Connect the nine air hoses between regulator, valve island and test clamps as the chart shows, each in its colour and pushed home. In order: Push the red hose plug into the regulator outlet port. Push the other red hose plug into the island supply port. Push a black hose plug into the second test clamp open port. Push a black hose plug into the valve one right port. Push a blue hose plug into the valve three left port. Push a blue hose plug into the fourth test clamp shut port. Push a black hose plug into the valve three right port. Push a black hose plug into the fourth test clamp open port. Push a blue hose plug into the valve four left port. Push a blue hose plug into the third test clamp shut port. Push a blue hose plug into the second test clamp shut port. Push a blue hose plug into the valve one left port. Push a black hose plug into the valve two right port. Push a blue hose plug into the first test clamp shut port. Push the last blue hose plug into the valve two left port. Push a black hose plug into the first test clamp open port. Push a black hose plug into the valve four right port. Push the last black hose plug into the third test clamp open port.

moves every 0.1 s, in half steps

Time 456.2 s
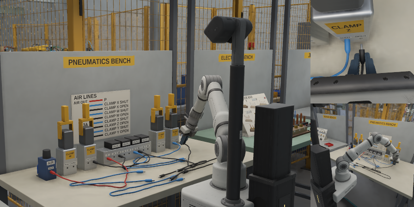C508 R539650841466587535573500569012e569551741

R482500522
R485500516
R490498510
hold
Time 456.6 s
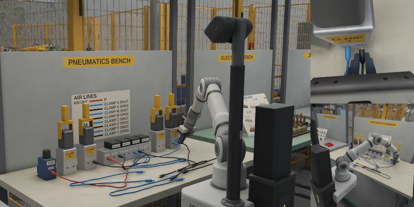C508 R536650844466587535572500569012e568554743

hold
hold
hold
R494500509
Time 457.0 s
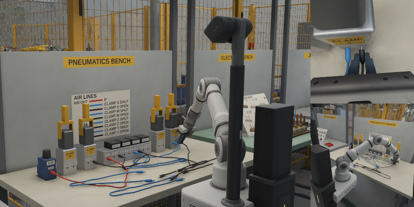C508 R535650844466587536572500569012e568554743

R489500514
R485500519
R482500522
R483500520
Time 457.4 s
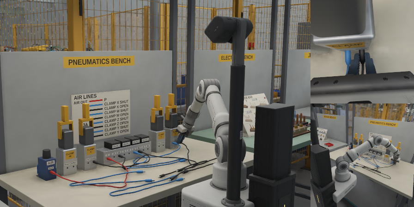C508 R534650846466588534572501569013e567556744

hold
hold
R494500506
R501500499
